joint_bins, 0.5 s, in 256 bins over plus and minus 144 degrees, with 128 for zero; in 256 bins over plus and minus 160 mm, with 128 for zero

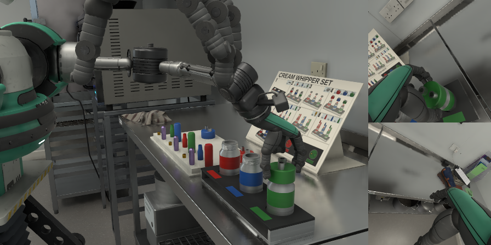R joints 121 95 -73 121 -91 101 -146, 339 -403 398, -1 0 -100, 98 -19 -1, 96, tips 15 -12 123, 21 106 124, 4 106 125, -13 107 122, -28 104 102. L joints 88 13 -91 75 50 -85 89, 591 5 135, 0 -1 -100, -92 -40 1, 63, tips 15 -8 124, 23 -86 125, 7 -85 125, -10 -40 66, -22 -39 59. Torso joints 345. Base. Camera 351 -692 426, 5 97 -25, 100 -6 -3

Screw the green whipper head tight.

128 128 128 128 128 128 128 255 128 128 128 128 128 128 128 128 128 128 128 128 128 128 128 128 115 129 107 131 116 145 166 128 128 128 128 128 128 128 128 128 128 128 128 128 128 128 127 128 128 128
